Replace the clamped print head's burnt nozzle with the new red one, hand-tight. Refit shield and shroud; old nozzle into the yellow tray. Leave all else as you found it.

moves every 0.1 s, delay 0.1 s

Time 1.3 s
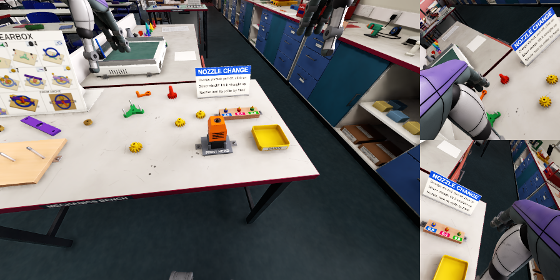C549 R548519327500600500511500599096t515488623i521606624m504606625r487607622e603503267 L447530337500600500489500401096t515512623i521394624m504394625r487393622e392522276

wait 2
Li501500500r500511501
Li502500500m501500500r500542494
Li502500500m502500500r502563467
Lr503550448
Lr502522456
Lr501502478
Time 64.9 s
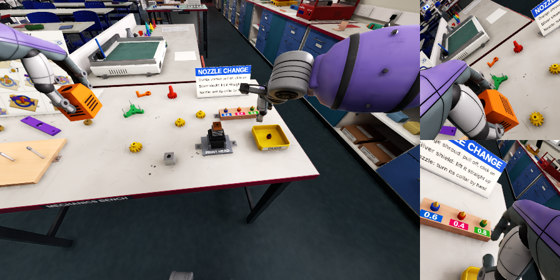C549 R542580351502600508519492598014t517526606i517568608m506543574r490540566e596515278 L431544316500600500513500401045t515481624i524422625m506422625r490456555e378524249

R482500530500482500500
R482501529500482501500e483503512
R484502525501482501500
R488504519501484500500
R492505514500487500500
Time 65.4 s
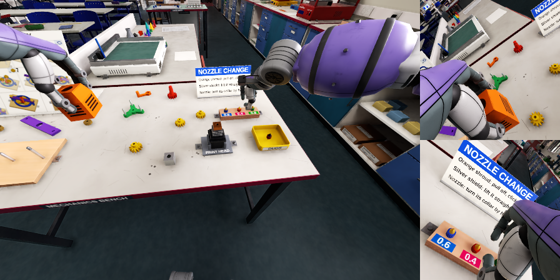C549 R533580365499600508486492599014t517526606i517568608m506543574r490540566e588517284 L431544316500600500513500401045t516481624i523422625m506422625r490456555e378524249

R495504510500491501500
R498502504501496501500
hold
hold
R500500500500500500500
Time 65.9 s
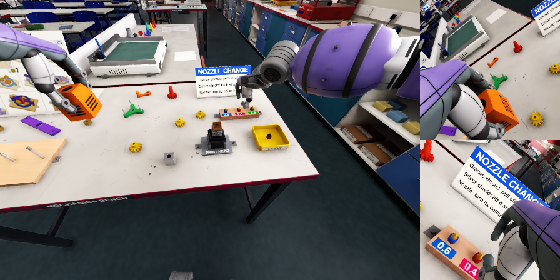C549 R531582369498600509475491596014t517526606i517568608m506543574r490540566e586519285 L431544316500600500513500401045t516481624i523422625m506422625r490456555e378524250

Lt500481496i500510499
hold
R500502500
R500508500
R500513500t500504500i500496500
R500515500t500505500i500495500
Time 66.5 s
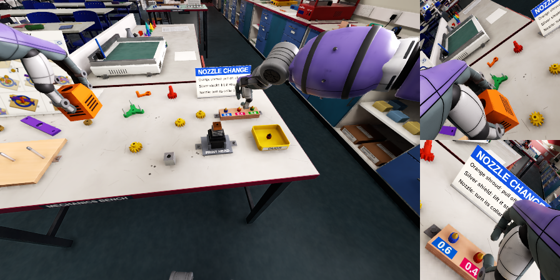C549 R531583369498600508475491596014t517526606i517568608m506543574r490540566e586520286 L431544316500600500513500401045t515481624i524422626m506422625r490456555e378524249

R500516500i500495500
R500515500i500495500
R500513499t500501500i501495500
Rt500502500i501495500
R500501500t500503500i500499500
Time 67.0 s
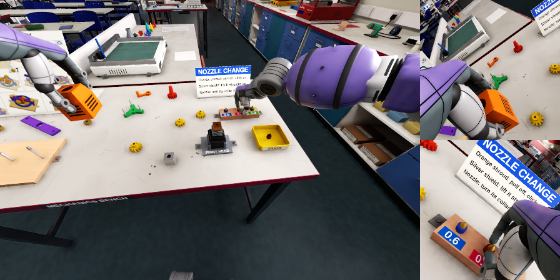C549 R531591369498600508475491596005t517532606i518560608m507543574r490540566e585524286 L431544316500600500513500401045t515481624i524422626m506422625r490456555e378524249

Rt500501499i500497498m500500499
Rt501505497i501493496m500500497r500500497
Rt501509494i502489493
Ri502490494m500500497r500500497
Rt501511495i502488494m500500497r500500497
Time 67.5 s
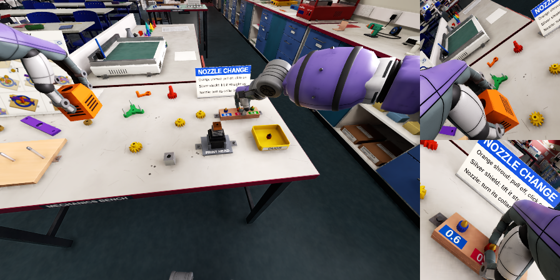C549 R531591369498600508475491596003t517533606i518559607m507543572r490540564e585524286 L431544316500600500513500401045t515481624i524422626m506422625r490456555e378524249

Rm500500497
R500499500m500500497r500500497
R501494500
R500486499500499500500m500500497r500501497
R497474496500497500500
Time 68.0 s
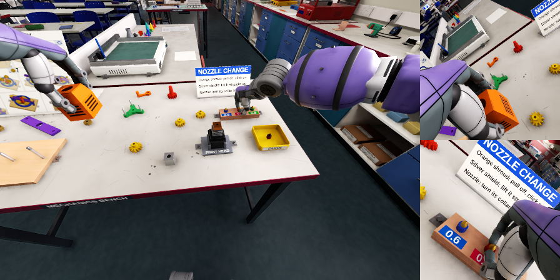C549 R531590369498600508475491596003t517533607i518559608m507543567r490540560e585524286 L431544316500600500513500401045t515481624i524422626m506422625r490456555e378524249

R493466489500494500500m500500497r500501498
R487463479500490500500e509476490
R482467469500488500500m500501498r500501499
R478474463499488500500
R476481459499488500500 Lt502481497
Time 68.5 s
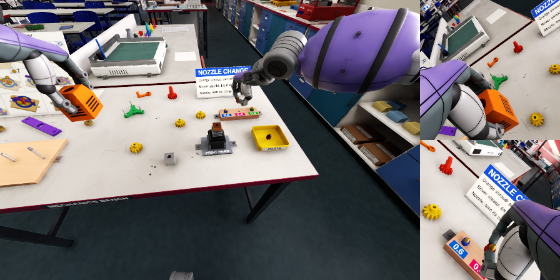C549 R525575360497600509462491592003t517533607i518558608m507544564r490542557e590515282 L431545316500600500513500401045t515481624i524422626m506422625r490456555e378524249

R474487457499488500500
R474492457499487500500
R475496459500487500500e503493495
R477499463500488500500e501494497
R483503472499491500500
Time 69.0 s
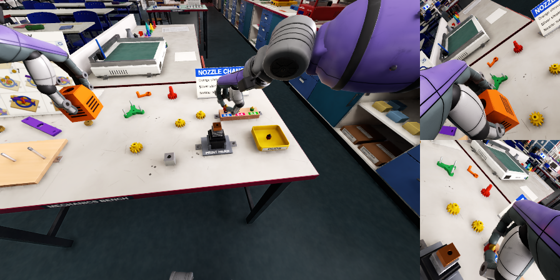C549 R512567337495600508441491580003t517533607i518558608m507544563r490542556e594509278 L431544316500600500513500401045t516482625i524422626m506422625r490456555e378524249

R489503482499494501500
R495503492499497501500
hold
R500501500
hold
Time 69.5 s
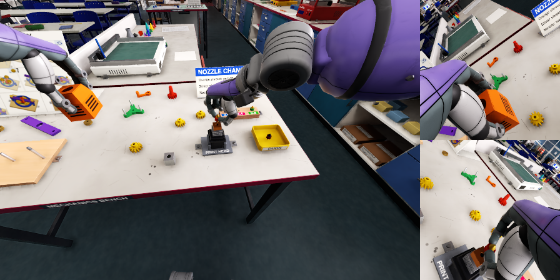C549 R507568328494600506434491574003t517533607i518558608m507544563r490542556e594509278 L431544316500600500513500401045t516482625i524422626m506422625r490456555e378524249

R500501500
R500503500
R500506500
R500505500
R500504500
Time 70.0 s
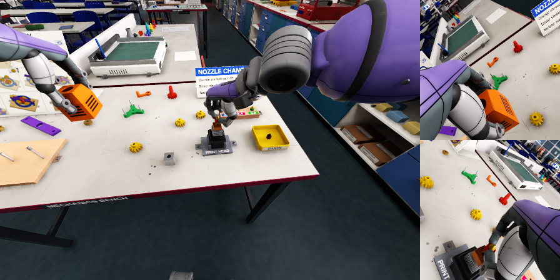C549 R507570328494600506434491574003t517533607i518558608m507544563r490542556e594510278 L431544316500600500513500401045t516482625i524422626m506422625r490456555e378524249

R500503500
R500503500
R500503500
R500503500
hold
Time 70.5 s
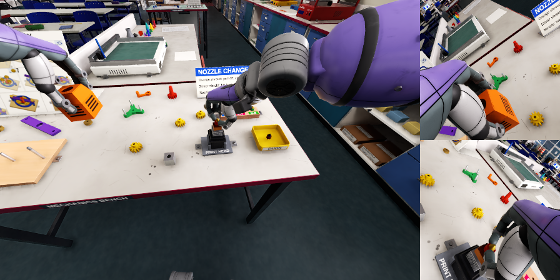C549 R506572328494600506434491574003t517533607i518558608m507544563r490542556e594511279 L431544316500600500513500401045t516482625i524422626m506422625r490456555e378524249

hold
R500501500
R500499500
R500498500
R500497500
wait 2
R500500500
R500503500
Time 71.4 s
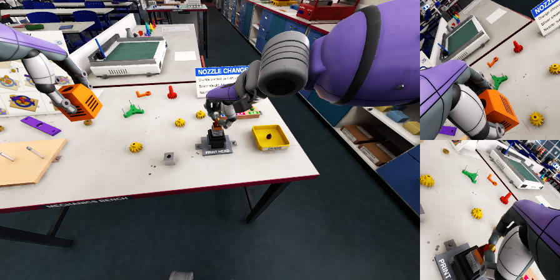C549 R506571328494600506434491574003t517533607i518558608m507544563r490542556e594511278 L431544316500600500513500401045t516482625i524422626m506422625r490456555e378524249

hold
hold
R501502500500512499500
R501502499500527499500
R501502499500540500500e476493513
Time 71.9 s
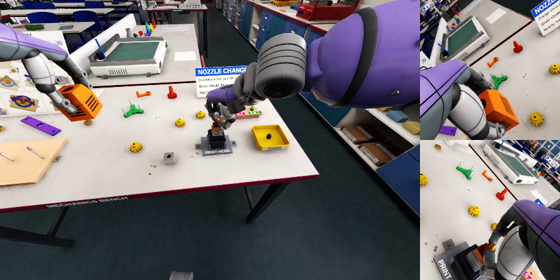C549 R507571328496600507444492582003t517533607i518558608m507544563r490542556e593511279 L431544316500600500513500401045t516482625i524422626m506422625r490456555e378524249

R500502499500550500500
R500501499500555500500
R500500499500556500500
R500500499501556499500
R500500499501556499500e442499514
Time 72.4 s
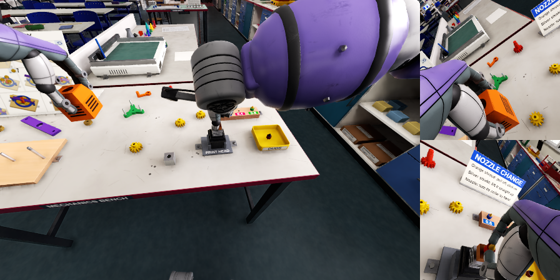C549 R507571328502600507533492594003t517533607i518558608m507544563r490542556e574508288 L431544316500600500513500401045t516482625i524422626m506422625r490456555e378524249

R499499499500556499500e443493507
R499498499500557499500
R499498499501555499500
R499498499500554500500t502512493m500501499r500501499e462508501
R498497499500544500500e467496496
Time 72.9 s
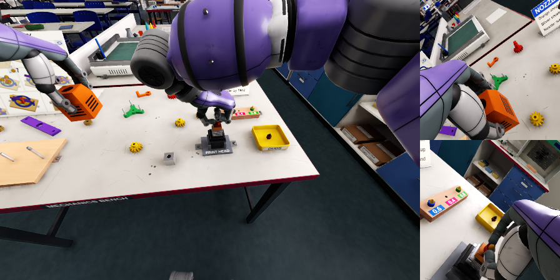C549 R507571327509600501598491519003t517533607i518558609m507544563r490542556e546510293 L431544316500600500513500401045t516482625i524422626m506422625r490456555e378524249

R498497499501534499500e474495495
R499497500501518500500
R499497500500506500500
hold
hold
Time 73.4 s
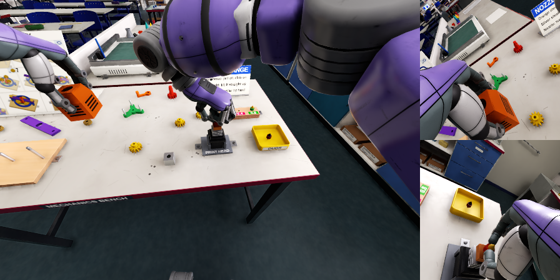C549 R507571327509600498597491477003t518533607i518559609m507545562r490543556e535509292 L431544316500600500513500401045t516482625i524422626m506422625r490456555e378524249

R500501500t501508496i502491495
R500504500500497500500t500503498i500497498
R500503500500488500500t500499500i500501500e507502502
R500502500500476500500t500498500i500501500e519504503
R501501500500463500500t500497500i500502500e529505504
R501500500500452500500t500497500i500502500
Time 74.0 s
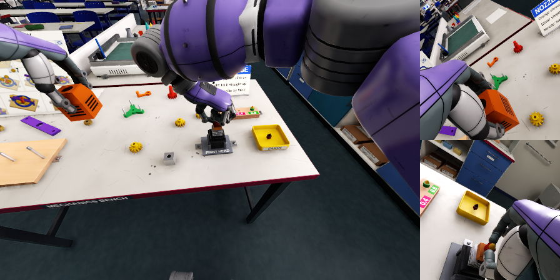C549 R507572327509600500599491494005t518532606i518560609m507545562r490543556e539510292 L431544316500600500513500401045t516482625i524422626m506422625r490456555e378524249

R501499500500448500500t500496501i499506500m500499502r500499502e534480495
R501499501500449500500t499498500i499504499m500498506r500499505
R501500501499450500500m500498507r500497506
R501500501499450500500t500501500m500499507r500498507
R501500501500449501500m500500506r500499505
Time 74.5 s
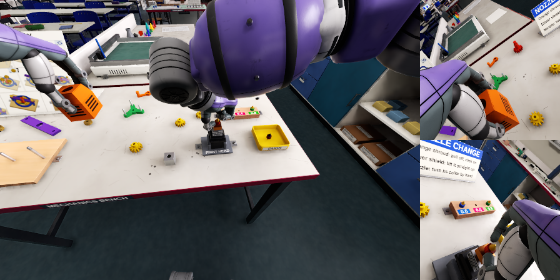C549 R507572328506600507564491576011t517528606i517565608m507543568r490541560e558504291 L431544316500600500513500401045t516482625i524422626m506422625r490456555e378524249

R501500500500450501500i500499500
R501501501499449500500r500500502
R500502501499450500500t500502500i500497500m500500501
R500502501500459501500t500505500i501495500
R500501502500470501500i501495500
